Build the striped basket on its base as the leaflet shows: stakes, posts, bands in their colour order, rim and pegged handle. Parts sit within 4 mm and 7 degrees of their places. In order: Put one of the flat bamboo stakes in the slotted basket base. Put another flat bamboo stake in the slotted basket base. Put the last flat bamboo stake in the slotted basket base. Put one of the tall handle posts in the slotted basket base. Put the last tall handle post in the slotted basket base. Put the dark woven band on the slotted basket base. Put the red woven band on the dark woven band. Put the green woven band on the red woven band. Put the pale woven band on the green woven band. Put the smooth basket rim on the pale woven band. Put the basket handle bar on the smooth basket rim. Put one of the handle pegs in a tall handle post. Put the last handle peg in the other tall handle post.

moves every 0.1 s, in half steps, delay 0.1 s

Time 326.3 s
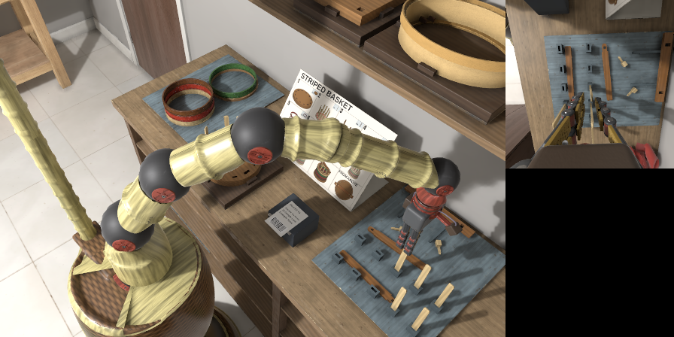C550 R586762400500600500578500563022e487655399

hold
R496496500
hold
R496498500
R498508498
R498520498
R498532498
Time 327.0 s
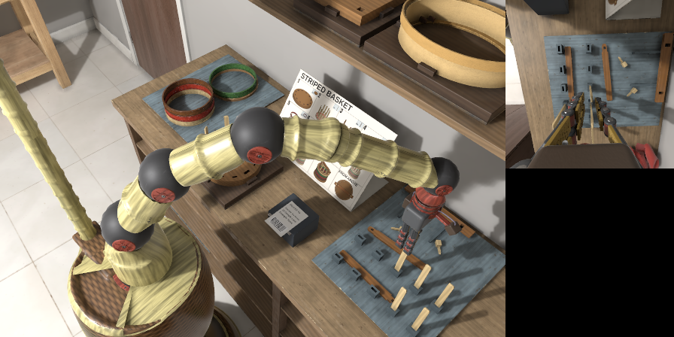C550 R586763400500600500578500563022e488655399

R498538500
R498534500
R496526500500500500478
R496510500
hold
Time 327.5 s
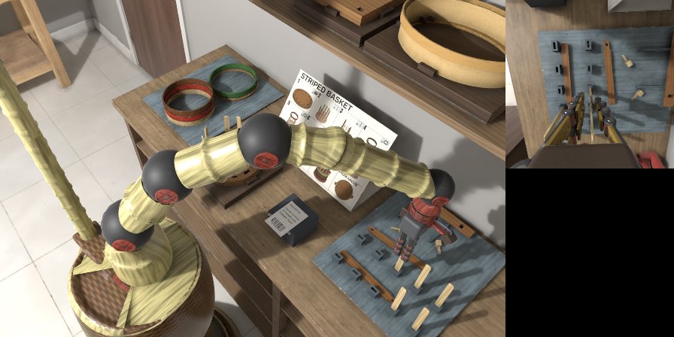C550 R586772400499600500578501563022e490659399

hold
hold
hold
hold
hold
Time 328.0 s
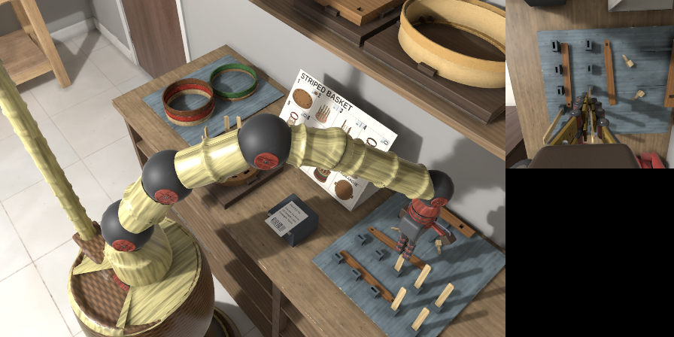C550 R586773400500600500578500563004e490659399

hold
R496484498
R496470498
R498454500
R496446502
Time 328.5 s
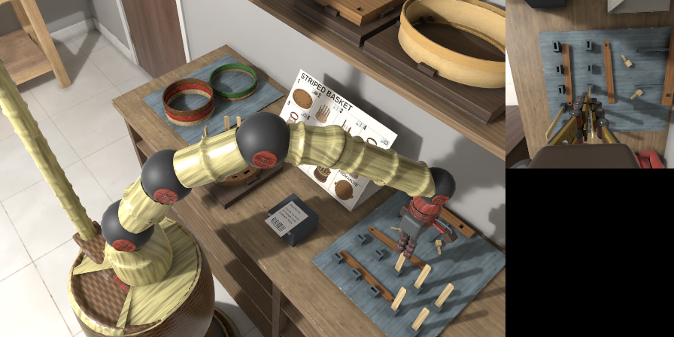C550 R586769400500600500578500563004e489658399

R486430511
R475418523
R450430552
R425458579500500500500
R414482594
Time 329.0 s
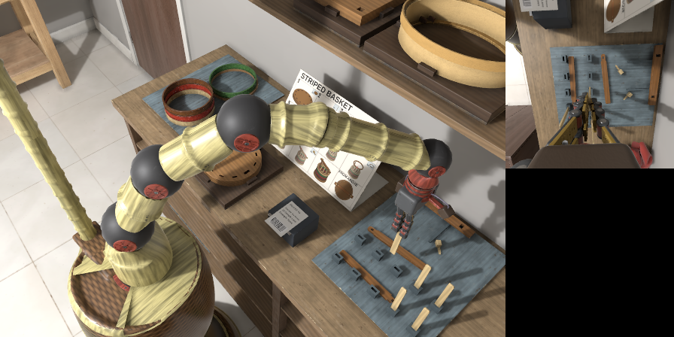C550 R576752411501600500578500563004e477646403

R410492596
R410498596502500502500
R412498594
R410496596
R408496596
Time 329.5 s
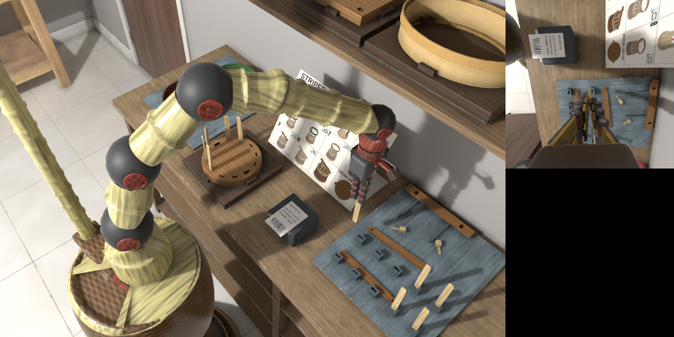C550 R555751434501600500578499563004e463638410

R410496598502500500500
R410496598
R410498596
R410496596
R410496598
